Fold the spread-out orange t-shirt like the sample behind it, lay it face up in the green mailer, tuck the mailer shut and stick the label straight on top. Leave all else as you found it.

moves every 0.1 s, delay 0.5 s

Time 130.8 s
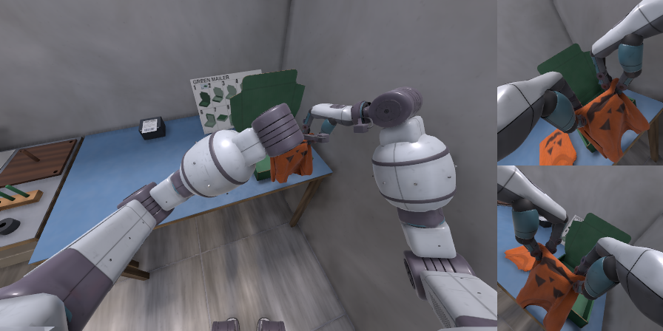C550 R556601369476596513445476580002t522541653i534563655m506565655e622628265 L529601360512596524501524403001t519458653i525435655m505437655e426618309 E500550

R499513502 L499514501
R499509501 L499510501500499500500
R499506500500499500500 L499506501
R500502501 L500502500
hold
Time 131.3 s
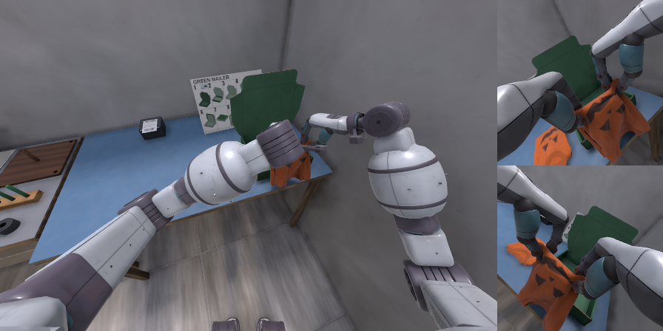C550 R557610370476596513444476579002t522541653i534563655m506565655e621631260 L530611361511596524502524403001t519458653i525435655m505437655e425621305 E500550

hold
hold
hold
hold
hold
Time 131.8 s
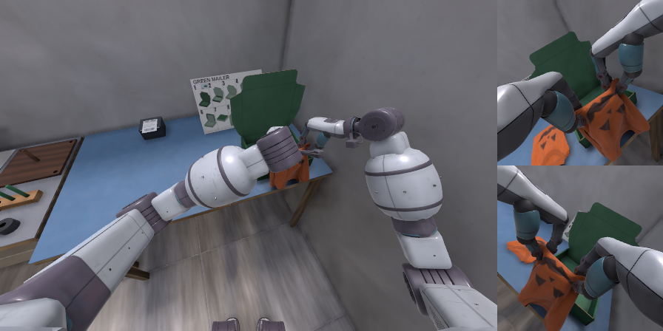C550 R556613370476596512443476579002t522541653i534563655m506565655e621632259 L530614361511596524503524403001t519458653i525435655m505437655e424623304 E500550

hold
hold
hold
hold
hold
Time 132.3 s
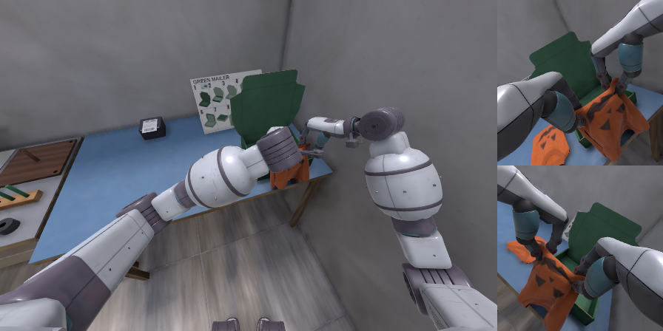C550 R556613370476596512443476579002t522541653i534563655m506565655e621632259 L530614361511596524503524403001t519458653i525435655m505437655e424623304 E500550

hold
R500501501 L499501502
R499502503 L499502504
R498504507 L498504507
R497506511 L497506510
R496509515 L495509515
R495511518 L494511518e490498499
R494512521 L493512521
R494513522 L493512522
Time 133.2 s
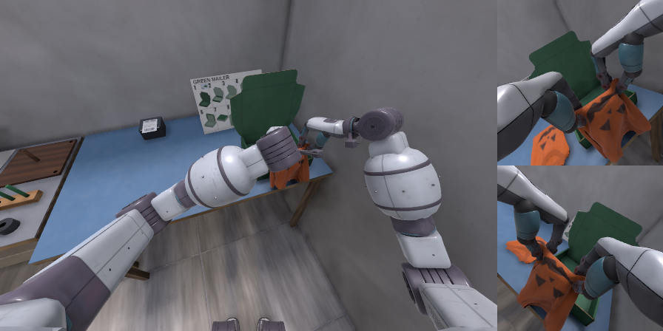C550 R556614372476596512443476579002t522541653i534563655m506565655e621632260 L530614363511596524503524403001t519458653i525435655m505437655e424623304 E500550

R494514522 L493513522
R494514522 L493514522
R493513522e486502513 L493514522
R493513522e486502513 L493514523
R493514522500500499500e487501513 L493514522
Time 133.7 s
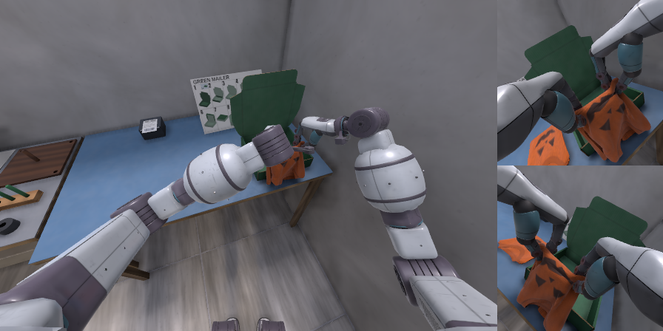C550 R553619381476596512443476579002t522541653i534563655m506565655e617632265 L527620372511597524503524403001t519458653i525435655m505437655e420622303 E500550

R494514522 L493514522
R494515521 L493514522e494497501
R494514521 L493514522500500499500
R494514521500500499500 L493514522
R493514522 L493515522499500500500
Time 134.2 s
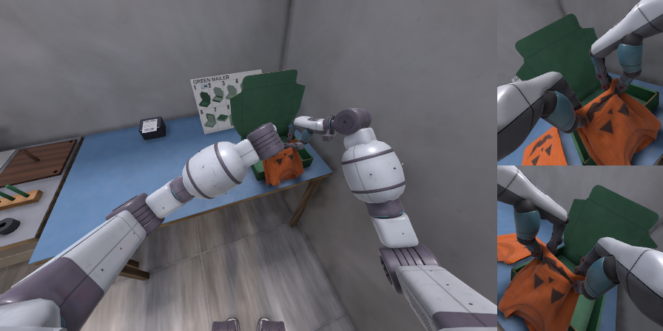C550 R550626392476596512443476579002t522541653i534563655m506565655e610633272 L524627383511597524503524403001t519458653i525435655m505437655e418622302 E500550

R493514522 L492514522
R494515522 L493513523
R495513521500501499500 L493513522500500499500
R495512519499501499500 L494512520499500499500e500496503
R496510516 L495511516e499496503
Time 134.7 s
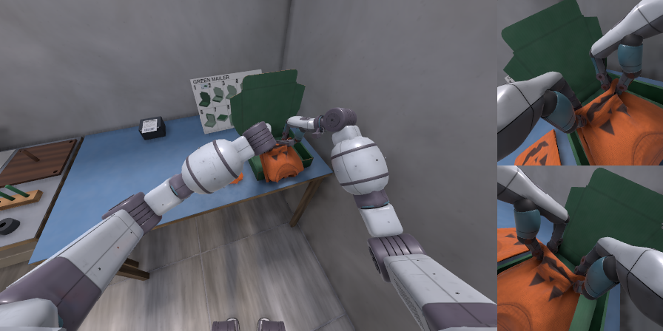C550 R546634404477597511443478579002t522541653i534563655m506565655e605632279 L520635395511597522503522403001t519458653i525435655m505437655e417621303 E500550

R496508513 L496508513
R498506508 L497507508500500500500
R499503505500500499500 L498503505
hold
L500501501
